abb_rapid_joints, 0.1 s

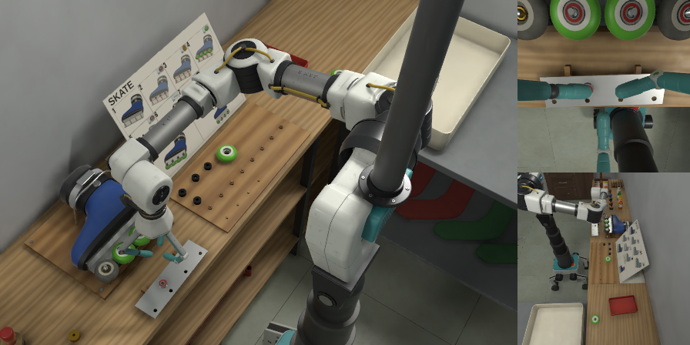R joints 77 9 -98 90 -103 81 23, 411 119 87, 0 0 -100, -51 -86 0, 30, tips 0 -22 168, 18 10 167, -19 10 168. Torso joints 445. Base. Camera -178 689 1487, 30 -52 -80, -84 -55 4
MoveAbsJ [77.4,9.0,-97.5,89.7,-103.3,80.7,23.3], vmax, fine, tool0;
g_MoveTo 29.7;
Set_thumb [0.0,-21.6,167.6];
Set_index [18.4,10.3,167.5];
Set_middle [-18.5,10.2,167.6];
Set_torso [445.0];
Set_base [0.0,0.0,0.0];

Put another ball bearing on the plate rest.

MoveAbsJ [78.4,15.4,-96.9,88.0,-101.7,79.9,15.0], vmax, fine, tool0;
g_MoveTo 30.0;
Set_thumb [0.0,-21.7,167.8];
Set_index [18.8,10.4,167.7];
Set_middle [-19.0,10.3,167.8];
